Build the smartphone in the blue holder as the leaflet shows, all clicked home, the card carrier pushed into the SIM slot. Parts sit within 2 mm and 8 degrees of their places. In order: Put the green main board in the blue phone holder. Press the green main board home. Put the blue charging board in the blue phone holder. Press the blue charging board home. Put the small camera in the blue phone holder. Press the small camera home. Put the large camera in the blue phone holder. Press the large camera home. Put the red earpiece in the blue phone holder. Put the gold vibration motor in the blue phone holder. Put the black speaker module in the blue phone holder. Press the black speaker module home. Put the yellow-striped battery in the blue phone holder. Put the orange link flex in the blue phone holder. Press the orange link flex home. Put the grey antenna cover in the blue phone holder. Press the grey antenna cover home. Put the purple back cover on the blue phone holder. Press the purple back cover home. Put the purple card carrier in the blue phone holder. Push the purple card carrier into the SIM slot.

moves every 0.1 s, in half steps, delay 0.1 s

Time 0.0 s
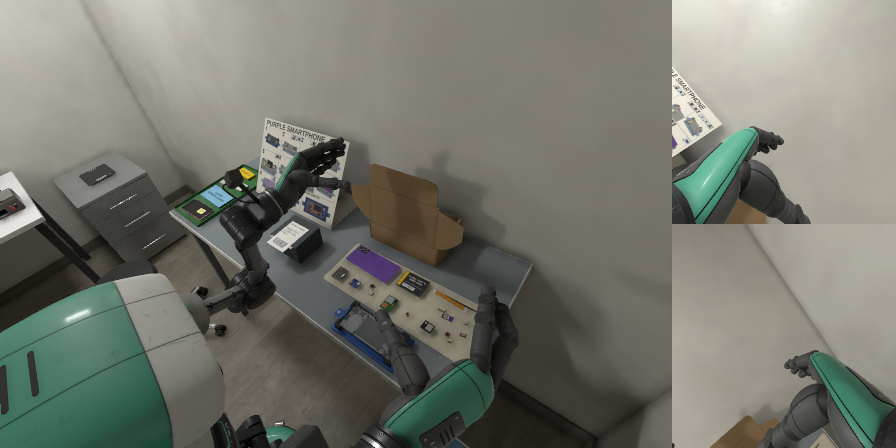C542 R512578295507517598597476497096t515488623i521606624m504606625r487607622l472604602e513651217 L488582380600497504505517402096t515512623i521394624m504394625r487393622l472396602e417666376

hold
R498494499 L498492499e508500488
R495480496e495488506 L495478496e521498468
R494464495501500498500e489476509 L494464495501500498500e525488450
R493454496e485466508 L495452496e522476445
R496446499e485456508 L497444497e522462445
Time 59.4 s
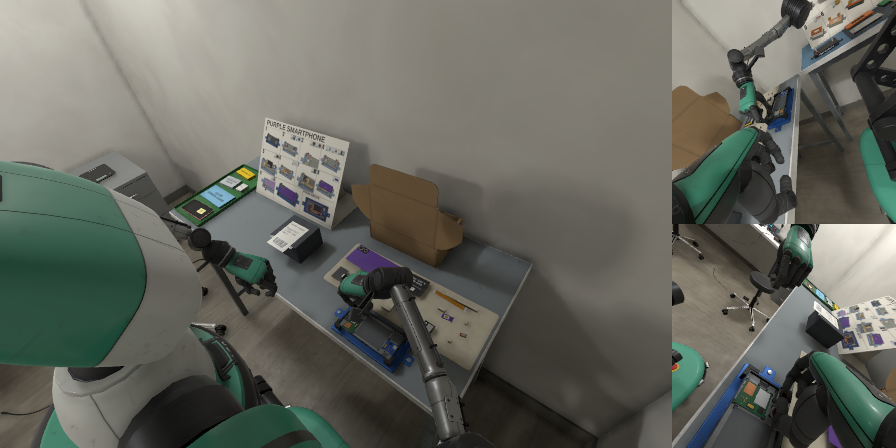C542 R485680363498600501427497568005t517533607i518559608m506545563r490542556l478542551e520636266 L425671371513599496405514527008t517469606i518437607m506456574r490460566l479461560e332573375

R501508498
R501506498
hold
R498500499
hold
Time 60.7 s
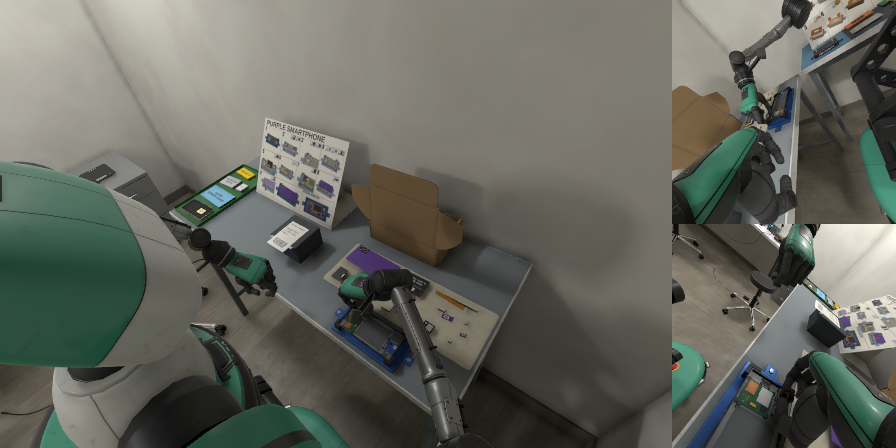C542 R485681363498600502427497568006t517532607i518560608m506545563r490542556l478542551e519636266 L425671371513599496405514527008t517469606i518437607m506456574r490460566l479461560e332573375

hold
Rt500499500i499502500
Ri499502500
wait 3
R500498500
R500494500
R500490500m500500502r500500501l500499501
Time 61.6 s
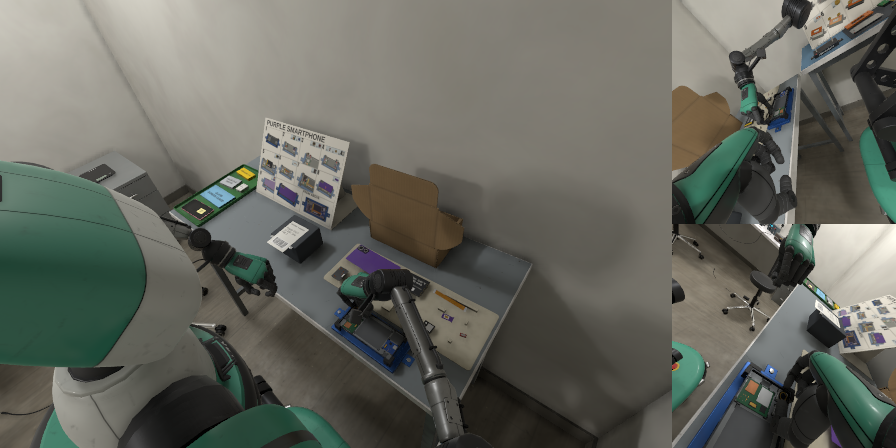C542 R485681363498600501427497568010t517530607i518564608m506545563r490542556l478542551e519636266 L425671371513599496405514527008t517469606i518437607m506456574r490460566l479461560e332573375

R500490500m500499505r500498503
Rm500498507r500499506l500499504
Rm500499507l501499503
Rm500500506r500500503l501499506
Rm500500502r500500502l501499504
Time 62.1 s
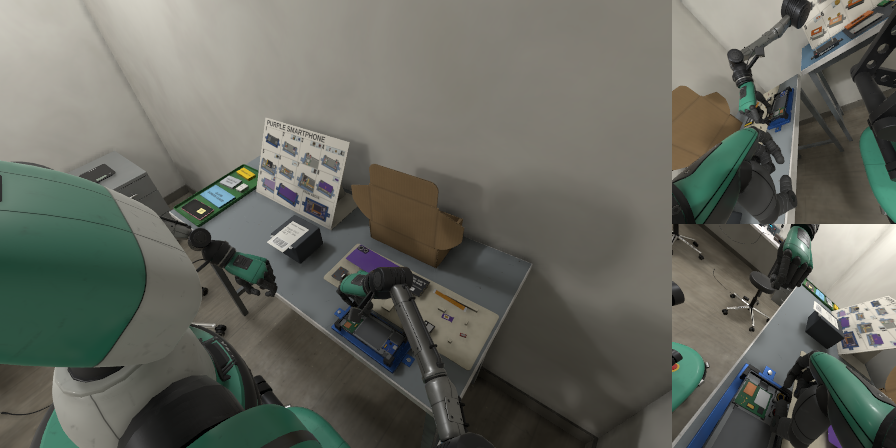C542 R485680363498600501427497568009t517530607i518564608m506543571r490541562l478540555e520636266 L425671371513599496405514527008t517469606i518437607m506456574r490460566l479461560e332573375

Rt500503500i500497500m500500502r500500504l500500504
R500500500502500501500t500505500i501495500l500500502
R502500501503498503500i501495500r500500502
R503502500t500503500i501495500
R503502500502498501500i500495500
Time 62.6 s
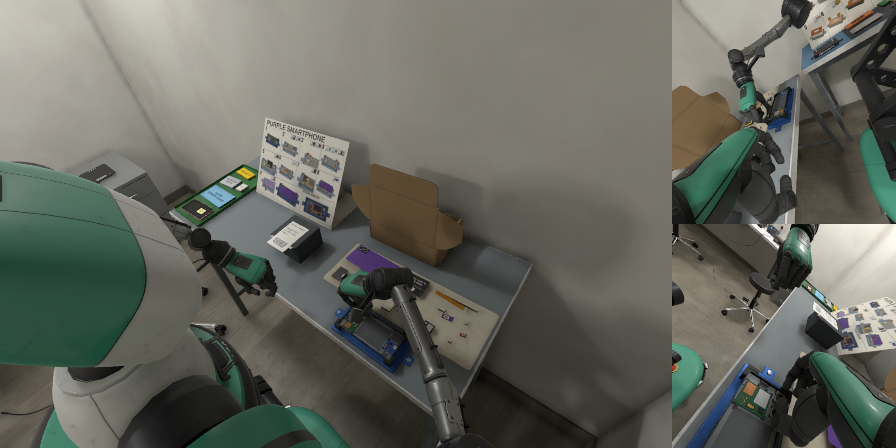C542 R485680363497600503426496567003t518534607i518560608m506543574r490540566l478539559e519636265 L425671371513599496405514527008t517469606i518437607m506456574r490460566l479461560e332573375

R500502500503498503500t500502500i500495500
R500502500502498504500t500502500i500495500
R502502501502498504500t500503500i501496500
R502502501503498503500t500503499
R502502501503498503500t500504499i500498499
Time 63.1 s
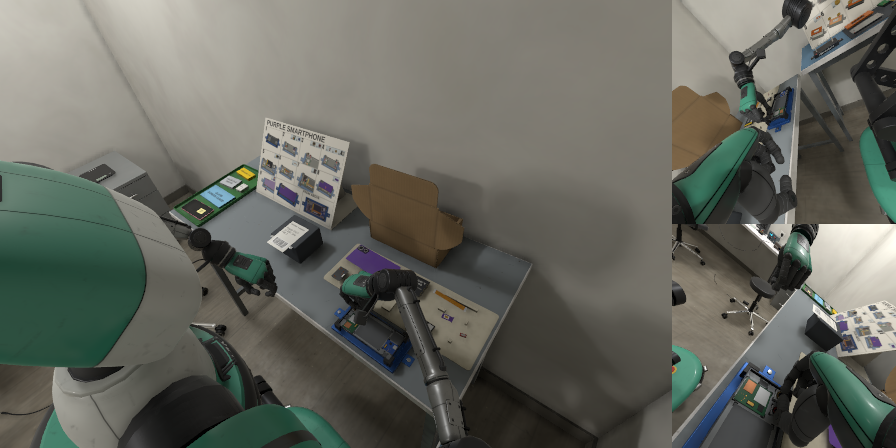C542 R486680363494600505425492566000t518538607i519552608m506543574r490540566l478539559e519637265 L425671371513599496405514527008t517469606i518437607m506456574r490460566l479461560e332573375

R502502501t500504500
R500504500502500501500t500504500
R500508500t500500499i500498499
R500510500t501501498i501496498m500500498r500500498l501500498
R501512498t501509494i502489493m500500497r500500497
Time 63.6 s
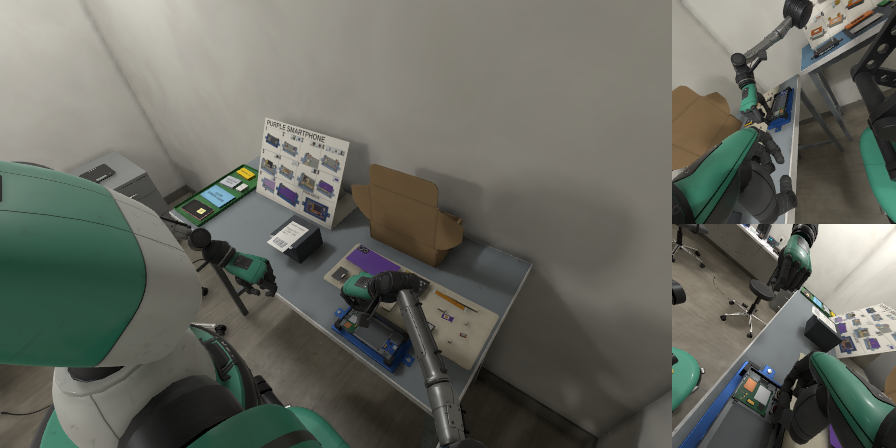C542 R486681364492600506425490565000t517540606i519552608m506543574r490540566l478539559e519637264 L425671371513599496405514527008t517469606i518437607m506456574r490460566l479461560e332573375

R503516497t503517489i504483488m500500497r500500497l501500497
R503520497t503521486i504480485m500500497r500500497
R503522497m500500497r500500497l500500498
R500522497m500500497r500500497l500500498
Rm500500497r500500497l500501498
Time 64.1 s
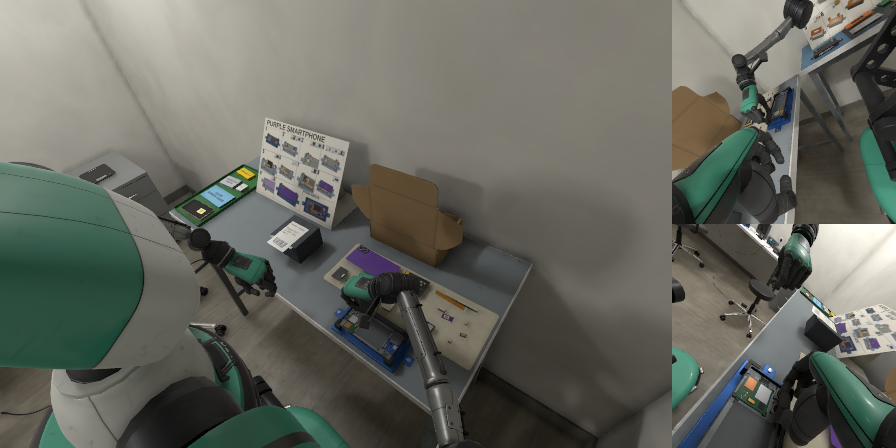C542 R486682364492599507425490565000t517540605i520550606m507543569r490540561l479539556e518638264 L425671371514599496405514527008t517469606i518437607m506456574r490460566l479461560e332573375

Rm500500497l501501498
Rm500500497r500501497l500501498
Rm500500497l500501498
R503518497i504482486
R503498497t502514491i502489491m500500501r500500501l500500501
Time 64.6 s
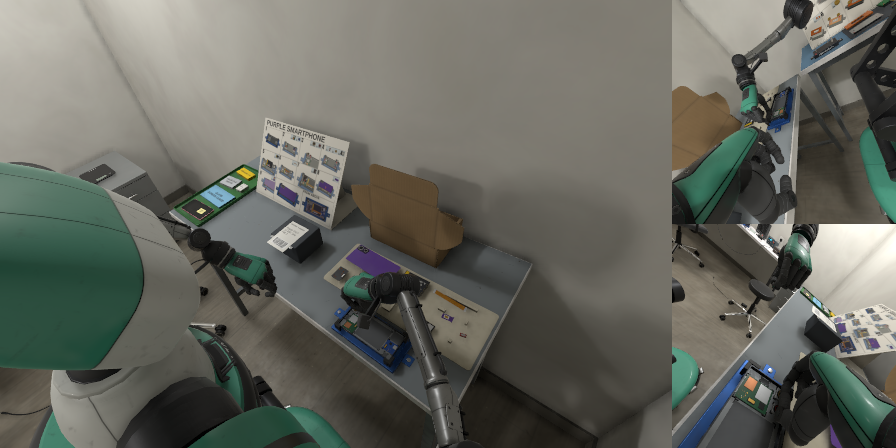C542 R486682364492599507425490565000t517540605i520550606m507543564r490541557l479541552e518638264 L425671371514599496405514527008t517469606i518437607m506456574r490460566l479461560e332573375

R510474495t501501498i500503498m500500506r500499506l500500503
R535460488500496500500t500491502i498513501r500499505l501498507
R561464479498490499500t500489502i498513502m500500506l500498506
R583480472498488499500m500500503r500500502l500499504
R596492469498488499500m500500504r500500502
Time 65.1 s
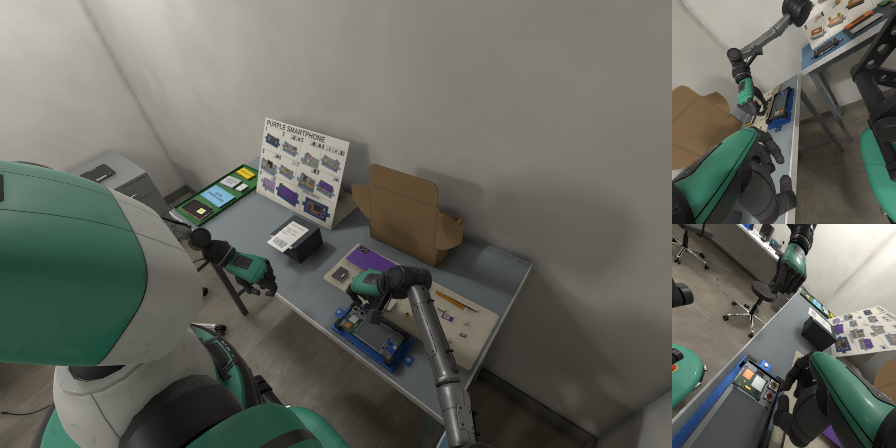C542 R493676361493600505423491563003t518534606i518561607m507543570r491540562l479539558e521635263 L425671371513599496405514527008t517469606i518437607m506456574r490460566l479461560e332573375

R600498470497488497500
R598500469497488497500r500500502
R598500466497488497500
R600500468498488496500e516472503
R598500469498486496500
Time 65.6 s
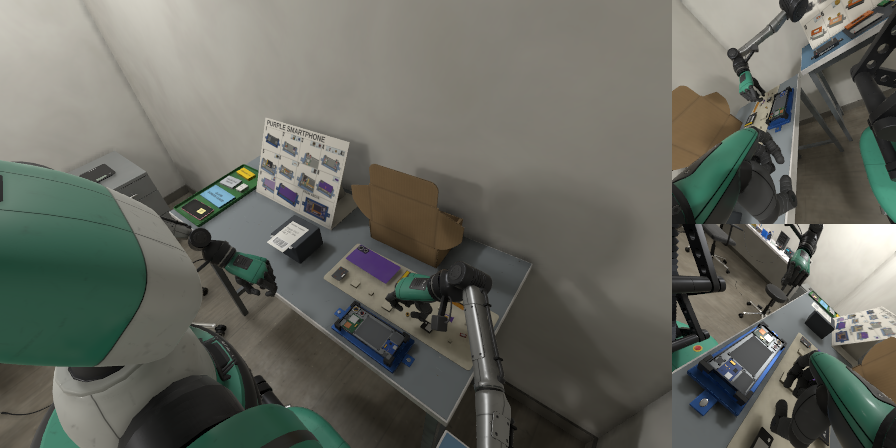C542 R520675352494600503416493554009t517530607i518564608m507543574r491540565l479539559e525630260 L425671371513599496405514527008t517469606i518437607m506456574r490460566l479461560e332573375

R598500469497486497500
R592502471497488497500
R582508473497490497500
R557528480497494497500
R529544491498496496500
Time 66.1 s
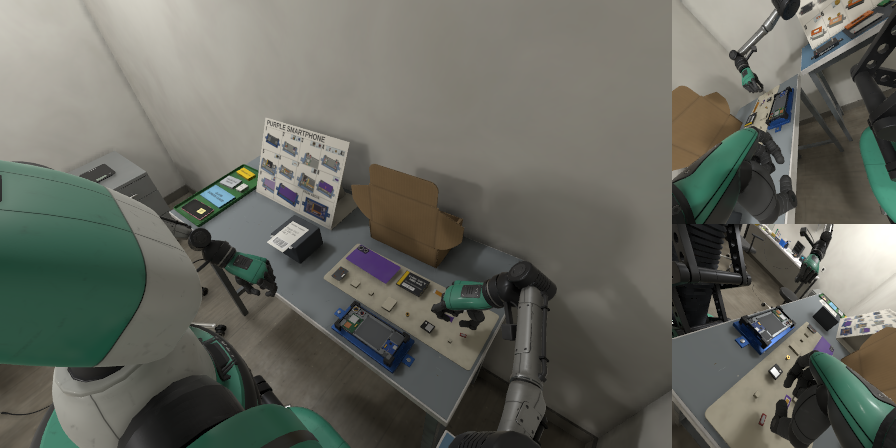C542 R545675344496600502410496544009t517530607i518564608m507543574r491540565l479539559e528623266 L425671371513599496405514527008t517469606i518437607m506456574r490460566l479461560e332573375

R508544497
R500530500
R500516500500500500500
hold
R499500502
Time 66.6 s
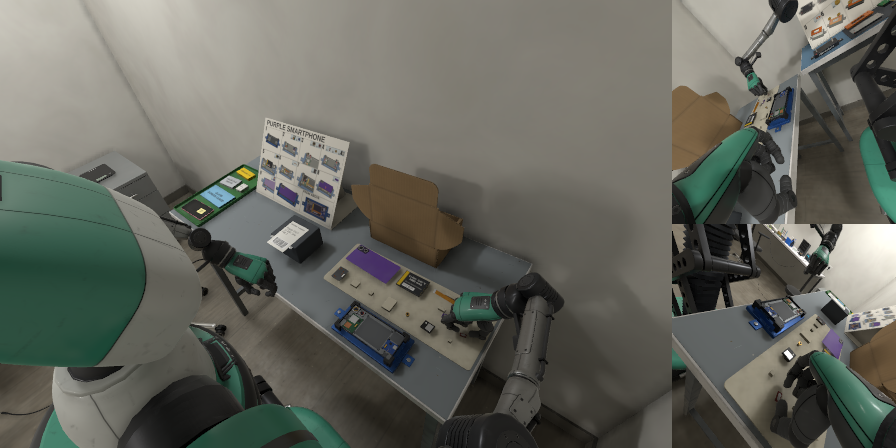C542 R549684343497600501409497542009t517530607i518564608m507543574r491540565l479539559e526624270 L425671371513599496405514527008t517469606i518437607m506456574r490460566l479461560e332573375

hold
hold
hold
hold
R500508500
R500514500500502500500
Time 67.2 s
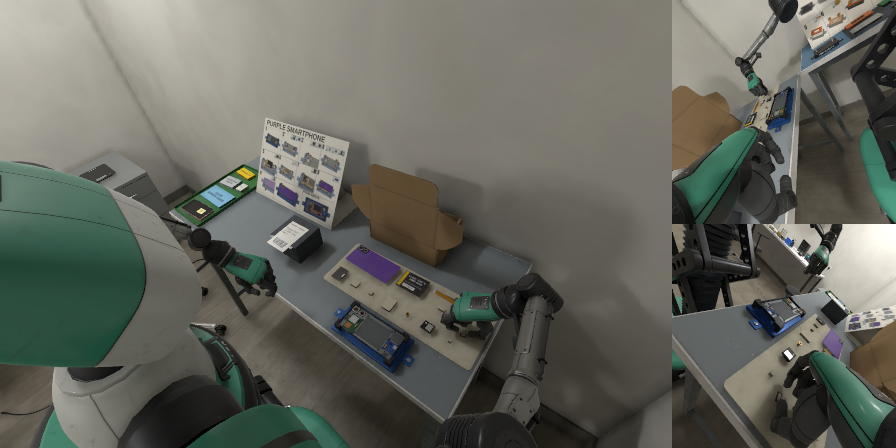C542 R549684343497600501409497542009t517530607i518564608m507543574r491540565l479539559e526624270 L425671371513599496405514527008t517469606i518437607m506456574r490460566l479461560e332573375

R500516500
R500510500
R498506499
hold
hold
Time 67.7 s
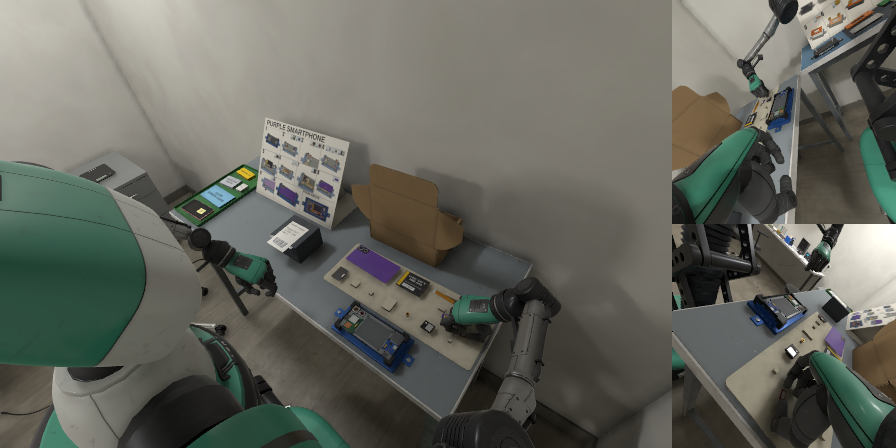C542 R549687343497600501410497543009t517530606i518564608m507543574r491540565l479539559e525625271 L425671371513599496405514527008t517469606i518437607m506456574r490460566l479461560e332573375

hold
Rt500505500i500495500
hold
Ri500495500
Ri501495500
Rt500499499i500498499
Rt501501498i501497498m500500497r499501498l500500498
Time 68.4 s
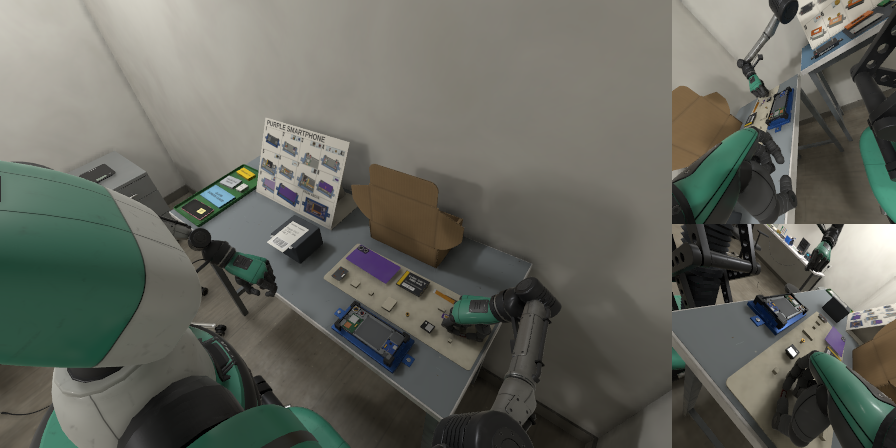C542 R549687343497600501410497543003t517533607i518559608m507543574r491540565l479539559e525625271 L425671371513599496405514527008t517469606i518437607m506456574r490460566l479461560e332573375

Rr500500497l501500497
Rt501504499i501497499m500500497r500500497
Rt500503499m500500497r500500497l501501497
Rm500500497
Rm500500497r500501498
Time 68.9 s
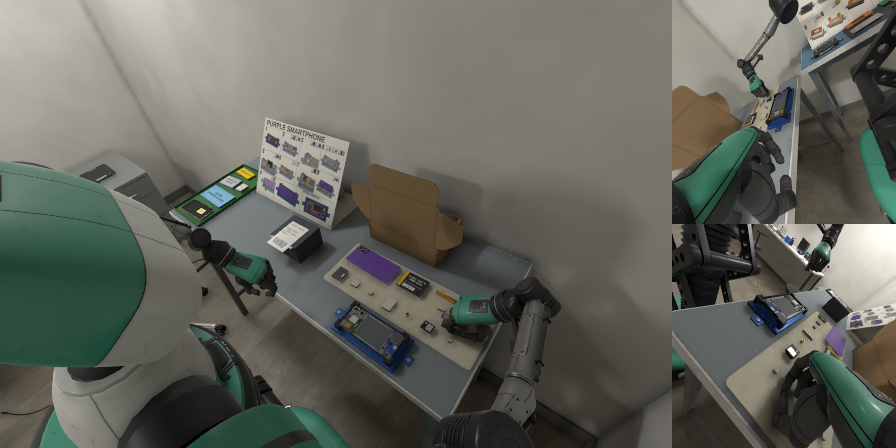C542 R549687343497600501410497543003t518533606i519559608m507543570r490540562l479539556e525625271 L425671371513599496405514527008t517469606i518437607m506456574r490460566l479461560e332573375

R500492500r500501498l500501498
R500476500
R499456502500502500500
R493440502500506500500
R482442503500514500500e515490458
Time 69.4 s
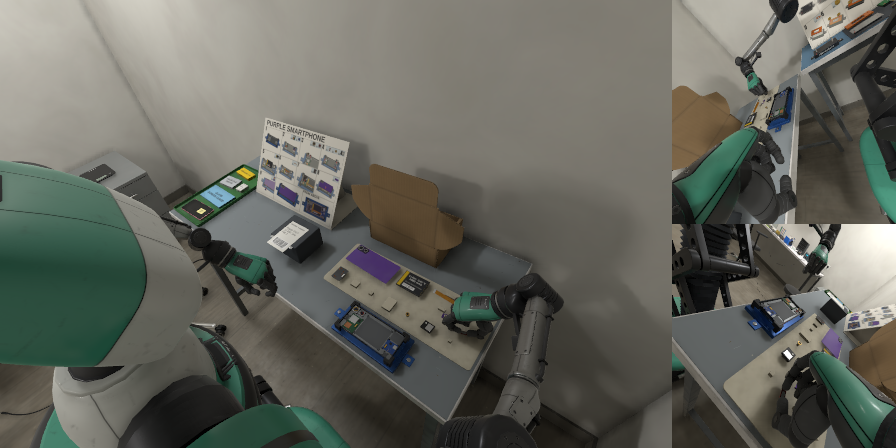C542 R548681343497600501410497544003t518533606i519559608m507543567r490541559l479541553e527624267 L425671371513599496405514527008t517469606i518437607m506456574r490460566l479461560e332573375

R468454506500526500500
R458472509500534500500
R452488509500536500500
R452496509500536500500
R454498510502538501500
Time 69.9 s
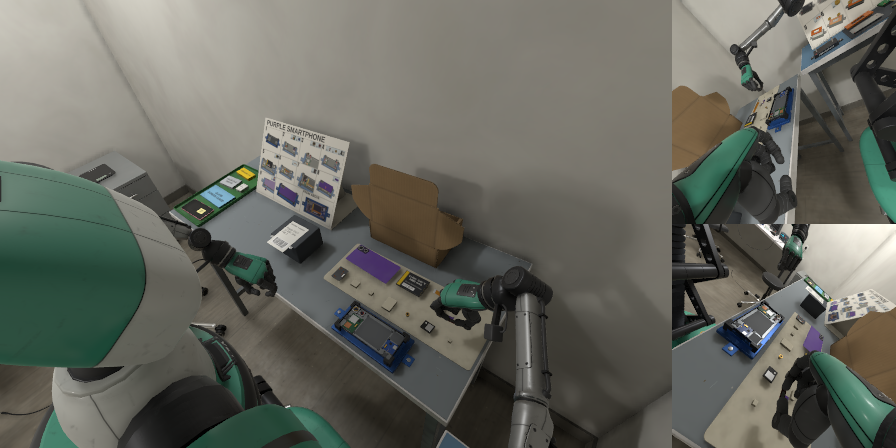C542 R540672345498600501423498564003t518533606i519559608m507543567r490541559l479541553e529625256 L425671371513599496405514527008t517469606i518437607m506456574r490460566l479461560e332573375

R455500509502538501500
R455500509500536500500
R454500510500536500500
R452500509500536500500
R452500509502536501500
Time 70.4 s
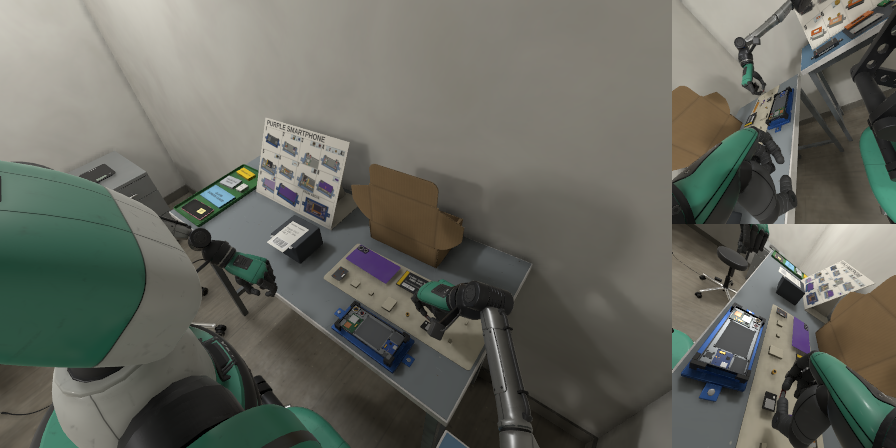C542 R527672347499600502449498586003t518533606i519559608m507543567r490541559l479541553e528627246 L425671371513599496405514527008t517469606i518437607m506456574r490460566l479461560e332573375

R454500510502536501500e499500483
R452500509500536500500
R454498510500536500500
R452500509500536500500
R454498510500536500500
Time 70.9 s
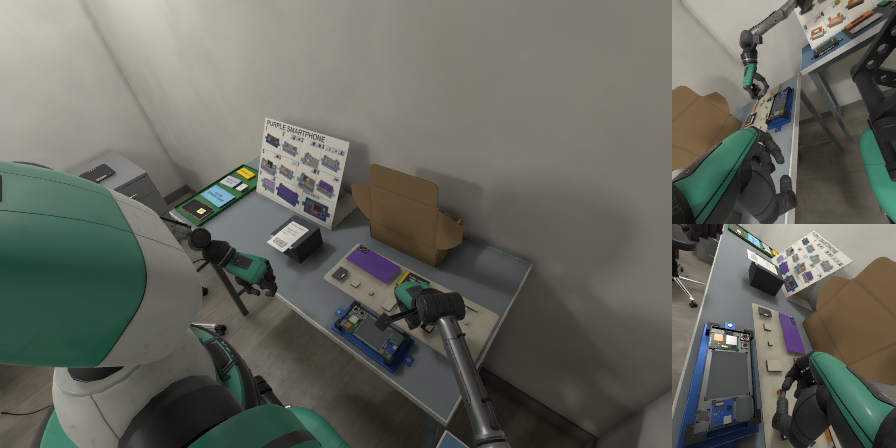C542 R515673350499600502481498598003t518533606i519559608m507543567r490541559l479541553e527628242 L425671371513599496405514527008t517469606i518437607m506456574r490460566l479461560e332573375

R454500510500538500500
R454500510500538500500
R452500509500536500500
R454498510500536500500
R454498510500536500500
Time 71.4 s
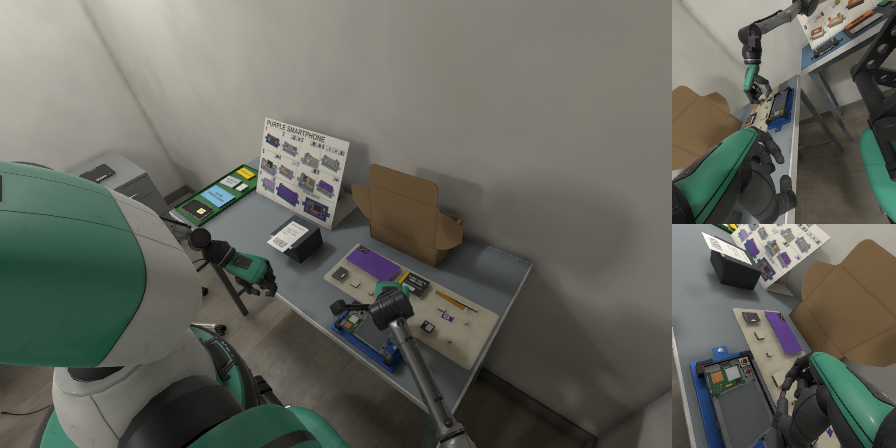C542 R502673353500600503515497599003t518533606i519559608m507543567r490541559l479541553e522635246 L425671371513599496405514527008t517469606i518437607m506456574r490460566l479461560e332573375

R454500510498536499500
R452500509498536499500
R454500510501536498500
R454500510500536500500
R454500510498536499500
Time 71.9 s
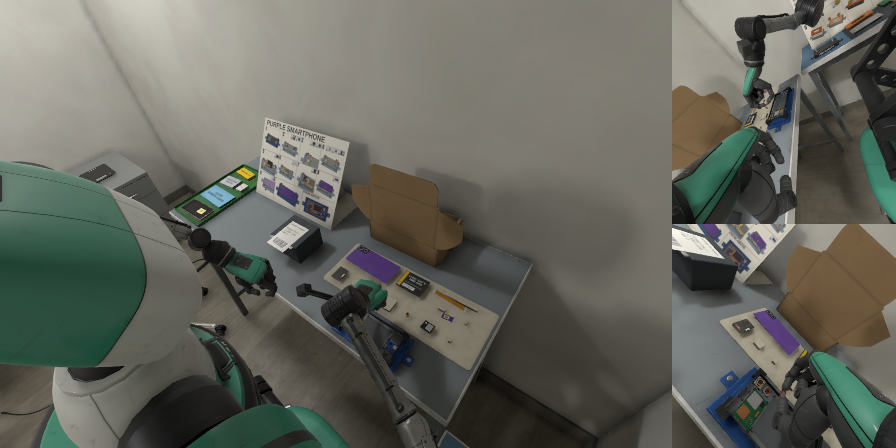C542 R490673356501600503547497588003t518533606i519559608m507543567r490541559l479541553e513645256 L425671371513599496405514527008t517469606i518437607m506456574r490460566l479461560e332573375

R458510509498532499500e462520547
R467526508500526500500
R479532506500516500500
R492530501
R498520499
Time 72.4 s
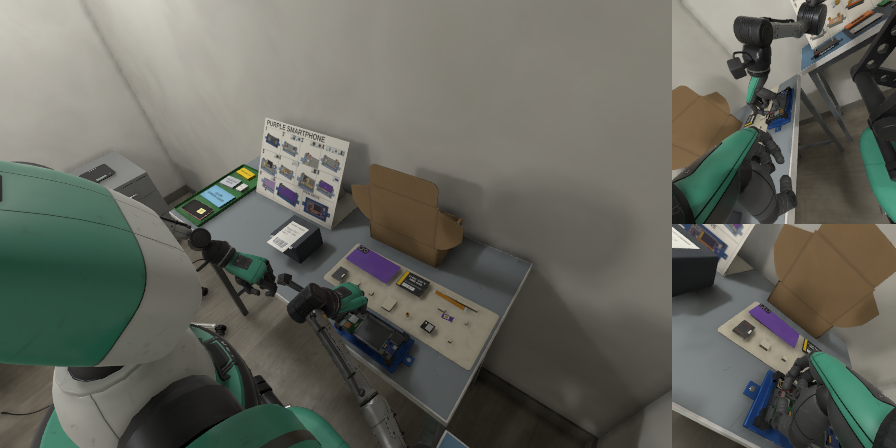C542 R480678358501600503568497573003t518533606i519559608m507543567r490541559l479541553e504650266 L425671371513599496405514527008t517469606i518437607m506456574r490460566l479461560e332573375

R501510498
hold
hold
R500500500
hold
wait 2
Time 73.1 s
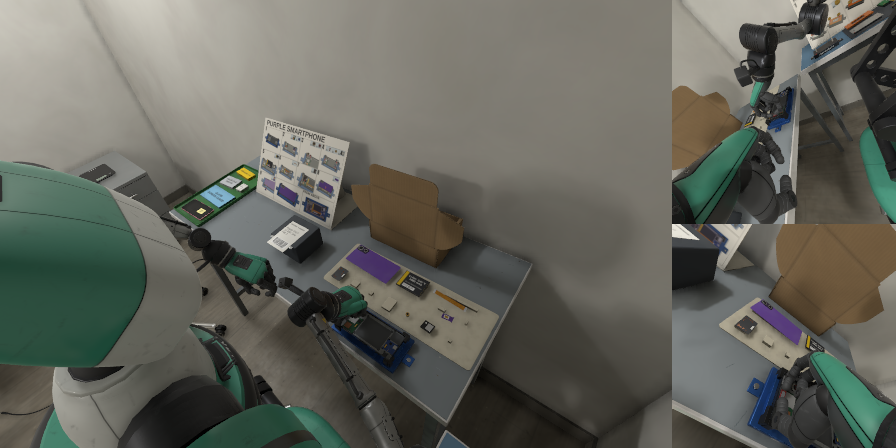C542 R480680358501600502568497573003t518533606i519559608m507543567r490541559l479541553e503651265 L425671371513599496405514527008t517469606i518437607m506456574r490460566l479461560e332573375

R498504499
R498508499
R500508497
R501504498
R500502500
hold
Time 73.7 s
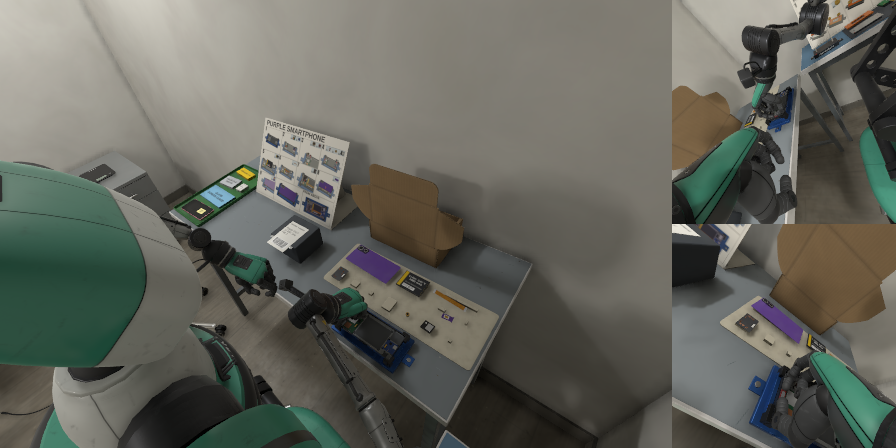C542 R480682358501600503568497573003t518533606i519559608m507543567r490541559l479541553e503651264 L425671371513599496405514527008t517469606i518437607m506456574r490460566l479461560e332573375

hold
Rt501501499i500498499
Rt500500499i500499500
Rt500499500i500501500
Rt499498500i500502500
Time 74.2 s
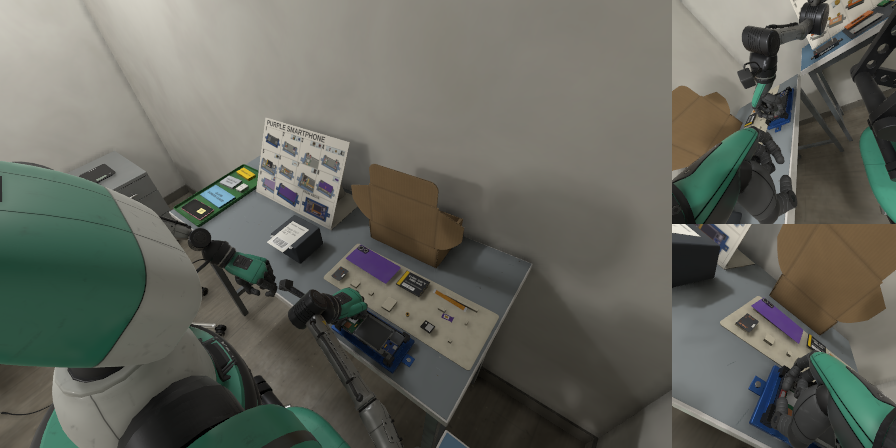C542 R480682358501600503568497573003t518533606i519559608m507543567r490541559l479541553e503651264 L425671371513599496405514527008t517469606i518437607m506456574r490460566l479461560e332573375

Rt500497500i500503500
Rt500499500
Ri500503501
hold
hold
Ri499502501
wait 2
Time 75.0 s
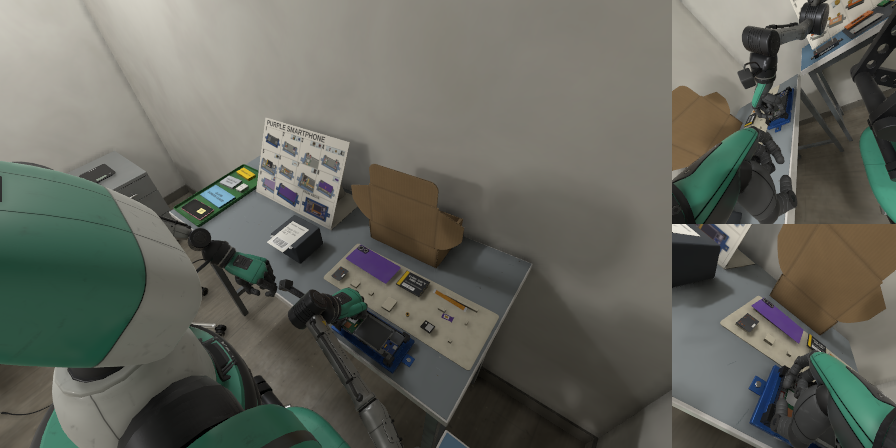C542 R480682358501600503568497573007t518531606i518562608m507543567r490541559l479541553e503651264 L425671371513599496405514527008t517469606i518437607m506456574r490460566l479461560e332573375

R500498500
R500496500
R500492500i500502500m500500501r500500501l500500501
R500490500i500500499m500500504r500499503
Rm500500505r500499505l500499502
Rm500500505
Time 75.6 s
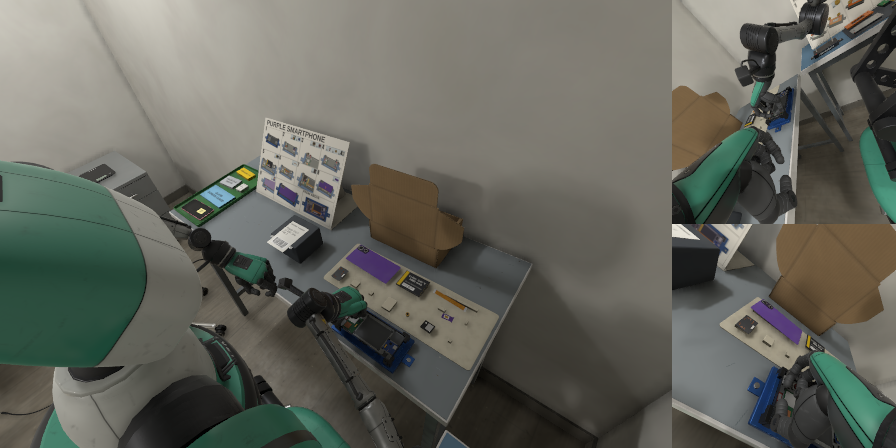C542 R480680358501600503568497573008t518531606i518564608m507543570r491541561l479541554e503651265 L425671371513599496405514527008t517469606i518437607m506456574r490460566l479461560e332573375

Rl500500502
Rr500500502l500500502
R501496498t500501500i500498500m499500501l500499504
R507480498500492500500t500502499i500498499l501499503
R516466500500484500500t500501500i500499500
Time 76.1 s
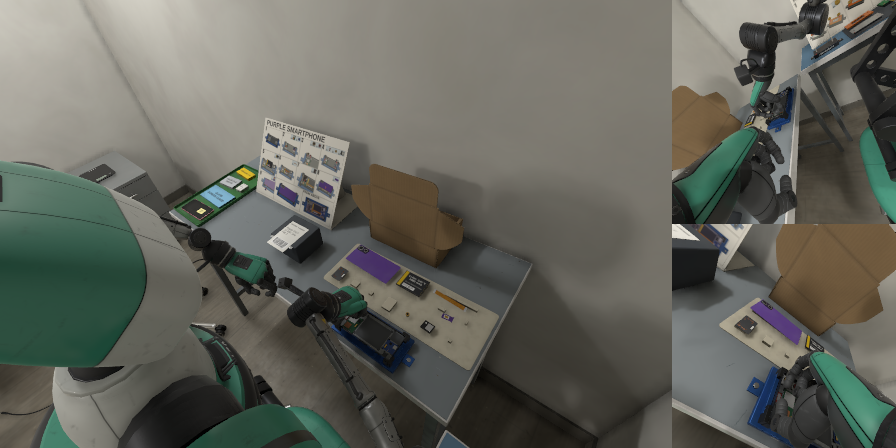C542 R481679357501600502567497574006t518532606i518562607m506543574r491540565l479539559e504651264 L425671371513599496405514527008t517469606i518437607m506456574r490460566l479461560e332573375

R523474501500474500500t500503499i500498499
R530490502500466500500t501506498i501495498m500500497r499500498l500500498e542474473
R531498501500462500500t500499500i500500501m500501500r499500500l500499500
R534498500502462501500t500498501r500500501l500500501
R531498501502462501500
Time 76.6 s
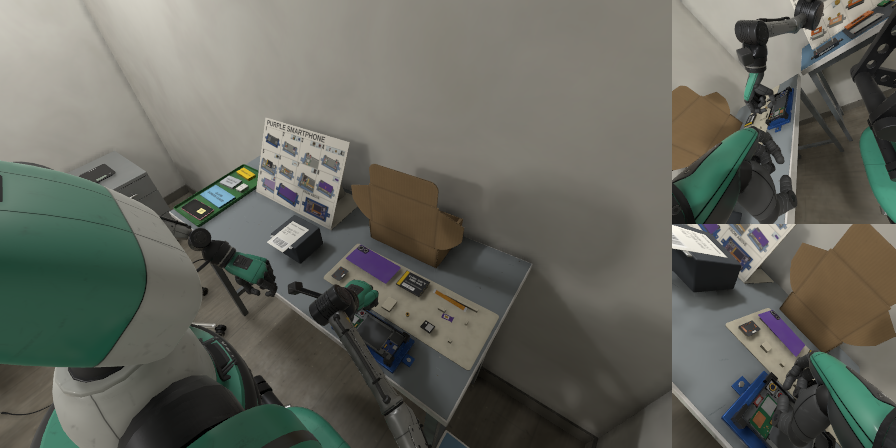C542 R487675358501600502545497589003t518534605i519560607m506543573r490540565l479539559e512646260 L425671371513599496405514527008t517469606i518437607m506456574r490460566l479461560e332573375

R531498501502460501500
R533500502502460501500
R534500500502462501500
R534500500500462500500
R533498502500462500500
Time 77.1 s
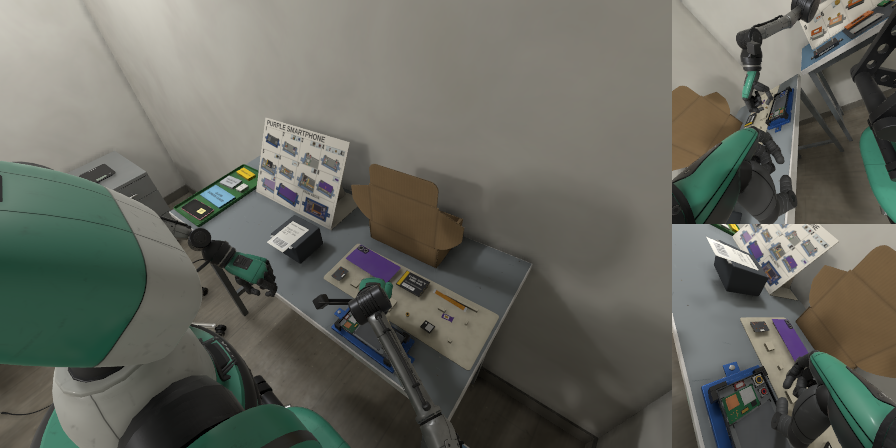C542 R496675358500600503510497599005t518533606i518562608m506544574r490540566l479539560e520638252 L425671371513599496405514527008t517469606i518437607m506456574r490460566l479461560e332573375

R531498501502462501500
R531500501502462501500
R534500500500462500500
R533500502500462500500
R531500501502462501500
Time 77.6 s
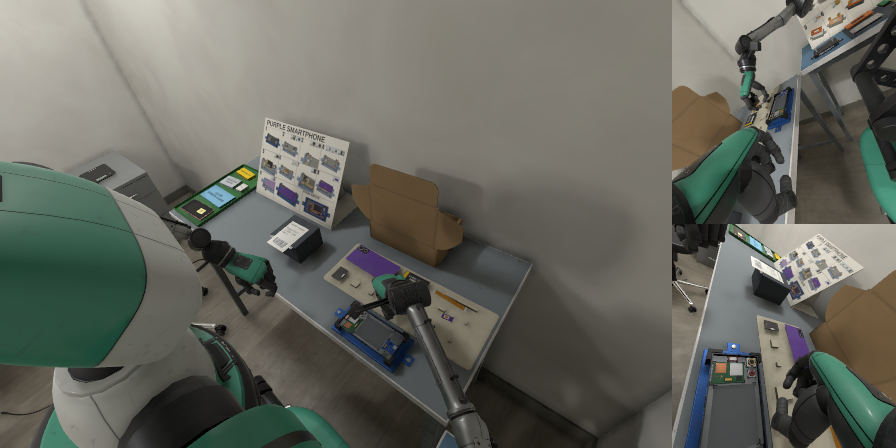C542 R505675358499600503471497596005t518533606i518562608m506544574r490540566l479539560e526630252 L425671371513599496405514527008t517469606i518437607m506456574r490460566l479461560e332573375

R531500501502462501500
R531498501500462500500
R531500501500460500500
R531500501500460500500
R531504501500462500500
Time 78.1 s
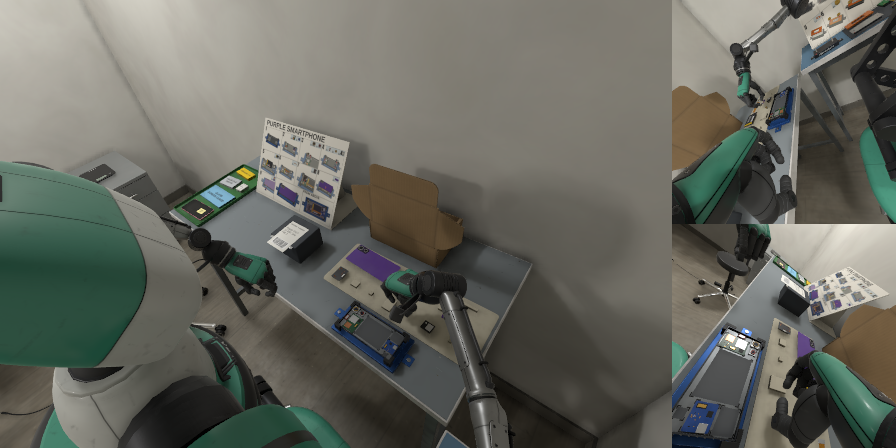C542 R513675359497600503441496581005t518533606i518562608m506544574r490540566l479539560e527628256 L425671371513599496405514527008t517469606i518437607m506456574r490460566l479461560e332573375

R527516502500466500500
R521530500500474500500
R513534501500486500500
R506530500
R500518500
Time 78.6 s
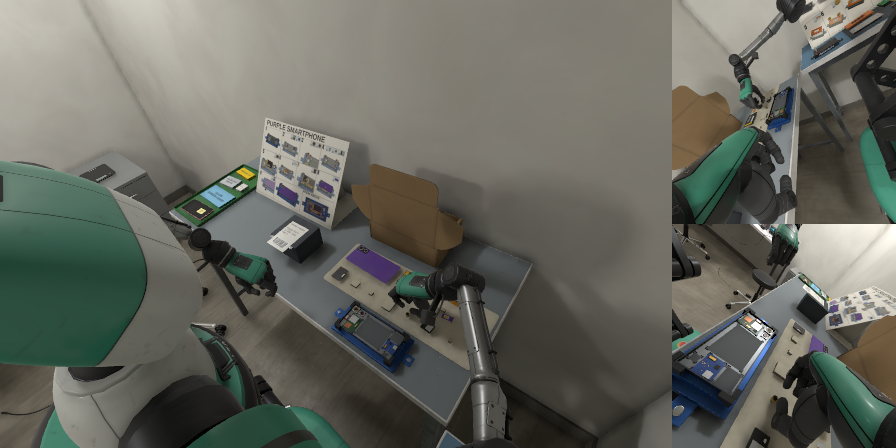C542 R519681359496600502425496565005t518533606i518562608m506544574r490540566l479539560e525629263 L425671371513599496405514527008t517469606i518437607m506456574r490460566l479461560e332573375

hold
hold
hold
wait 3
R501506498
R500514497
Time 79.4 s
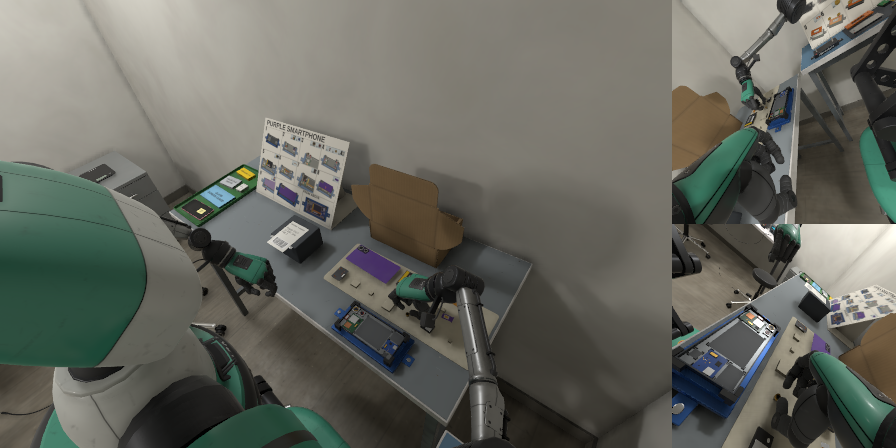C542 R519683359497600502425496566005t518533606i518562608m506544574r490540566l479539560e525630263 L425671371513599496405514527008t517469606i518437607m506456574r490460566l479461560e332573375

R498514499
R500510500
R500506500
R500502500
hold
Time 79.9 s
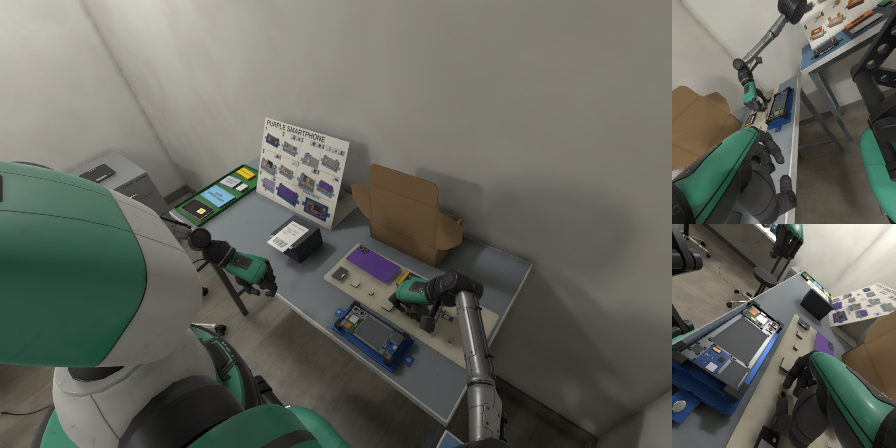C542 R519686359497600502425496566005t518533606i518562608m506544574r490540566l479539560e524631264 L425671371513599496405514527008t517469606i518437607m506456574r490460566l479461560e332573375

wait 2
Rt500503500i500497500
Rt499505500i500495500
Ri500495500
Rt500502500i501494499
Ri501494499
Rt500498499i500498498l500500499
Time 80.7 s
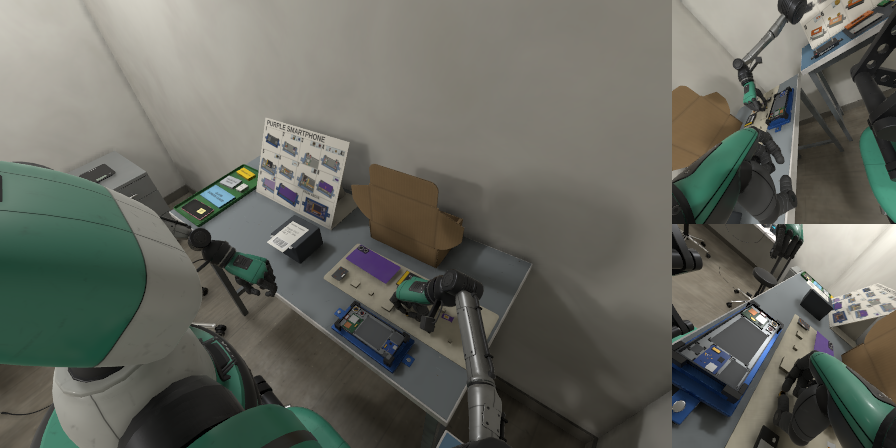C542 R519685359497600502425496566000t517536607i519557608m506544574r490540566l479539560e524631264 L425671371513599496405514527008t517469606i518437607m506456574r490460566l479461560e332573375

Rt500501498i500497498m500500498r500500498l500500498
R500500500500498500500t501502498m500500497r500500497l500500497
R500500500t501505498i501496499m500500497r500500497
Rt501504499i501497499m500500497r500500497l501501497
Rm500500497r500500497
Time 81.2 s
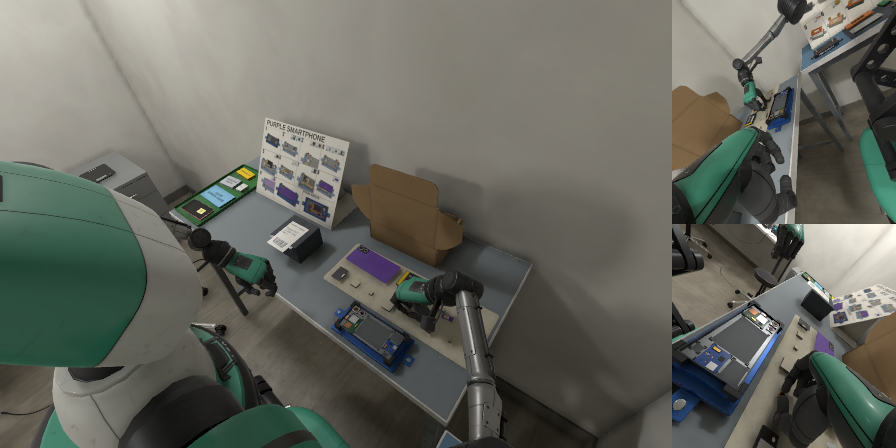C542 R519685359497600502424496565000t518535606i519555608m506544571r490540563l479539557e524631264 L425671371513599496405514527008t517469606i518437607m506456574r490460566l479461560e332573375

Rt500504498m500500497r500500497l500501498
Rm500500497r500500497l500500498
R500498500
R500486500m500501497r499501498l500501498
R498470499e511484494
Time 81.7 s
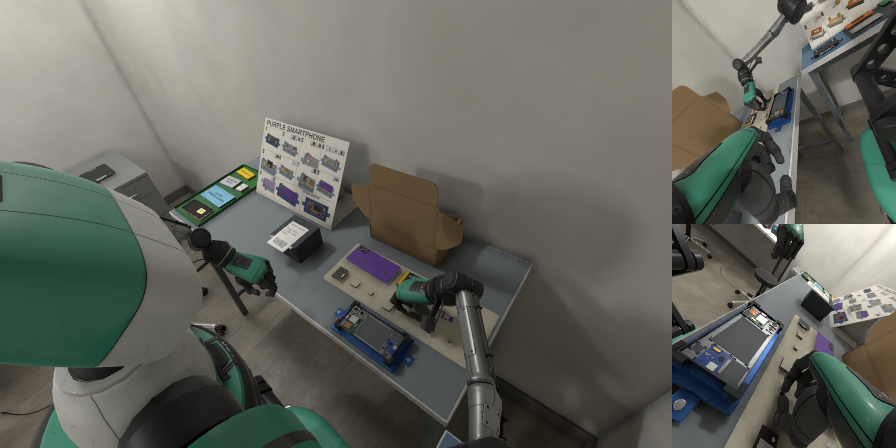C542 R519685359497600502424496565000t518536606i519555608m506544566r491540559l479540553e524631264 L425671371513599496405514527008t517469606i518437607m506456574r490460566l479461560e332573375

R497454495
R492446488r500502499
R478452465
R461468442500500500500
R452484427t501505498i500496498
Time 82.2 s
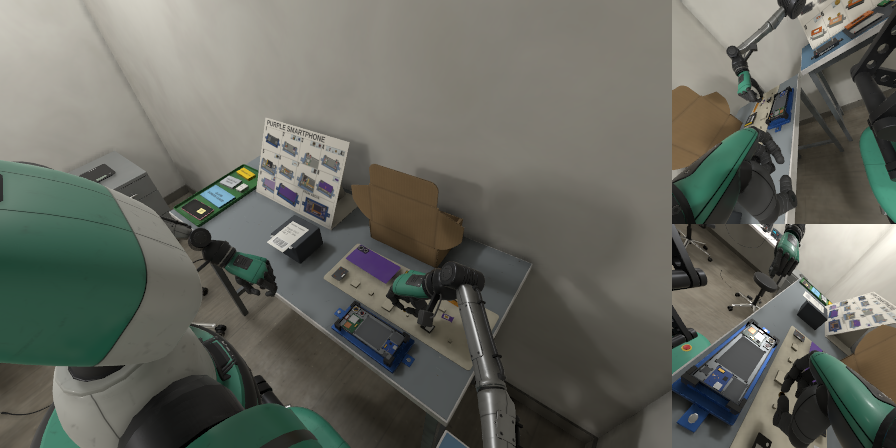C542 R515673354497600502424496565000t518536606i519555608m506545564r490542557l478541552e527627259 L425671371513599496405514527008t517469606i518437607m506456574r490460566l479461560e332573375

R449496421m500500499r500500499l500500499
R449502424t501506497i501495497
R454506434r500501499
R468520454
R483534474e496498478
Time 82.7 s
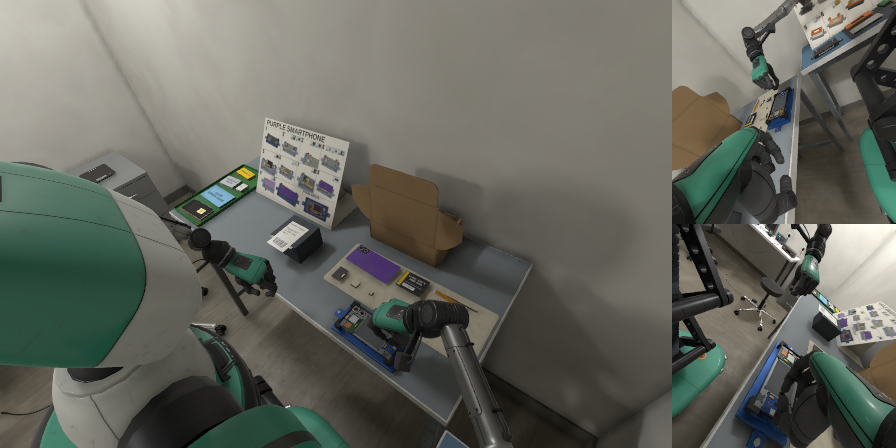C542 R502673335497600502424497565000t518536606i519555608m506545563r490543556l478541551e528625238 L425671371514599496405514527008t517469606i518437607m506456574r490460566l479461560e332573375

R492534491
R498526499
R500514500
hold
hold
